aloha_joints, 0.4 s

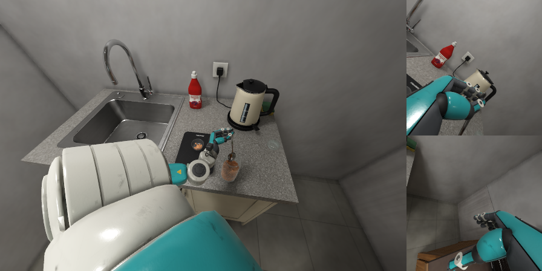R joints 93 57 -52 104 -108 103 -138, 358 -212 417, 0 1 -100, 100 -7 0, 63, tips 10 -8 81, 14 69 82, 3 70 83, -8 70 80, -19 69 68. L joints -26 39 -12 122 -74 -51 -158, 305 240 224, 95 -26 16, -28 -96 9, 0, tips 11 -26 81, 14 -35 83, 3 -33 83, -7 -31 79, -17 -30 72. Torso joints 564. Head 54 49. Camera 66 62 542, 38 52 -76, 80 -59 0
[-0.458, 0.680, -0.211, 2.128, -1.298, -0.890, -2.754, 0.00, 0.011, -0.026, 0.081, 0.014, -0.035, 0.083, 0.003, -0.033, 0.083, -0.007, -0.031, 0.079, -0.017, -0.030, 0.072, 1.630, 1.000, -0.905, 1.817, -1.879, 1.793, -2.410, 1.00, 0.010, -0.008, 0.081, 0.014, 0.069, 0.082, 0.003, 0.070, 0.083, -0.008, 0.070, 0.080, -0.019, 0.069, 0.068, 0.564, 0.935, 0.862]

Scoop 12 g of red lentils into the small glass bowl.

[-0.405, 0.618, -0.285, 1.921, -1.454, -0.864, -2.557, 0.00, 0.011, -0.036, 0.077, 0.013, -0.028, 0.080, 0.003, -0.029, 0.081, -0.007, -0.030, 0.079, -0.017, -0.030, 0.072, 1.630, 0.998, -0.905, 1.814, -1.879, 1.793, -2.411, 1.00, 0.010, -0.008, 0.081, 0.014, 0.069, 0.082, 0.003, 0.070, 0.083, -0.008, 0.070, 0.080, -0.019, 0.069, 0.068, 0.564, 0.933, 0.862]
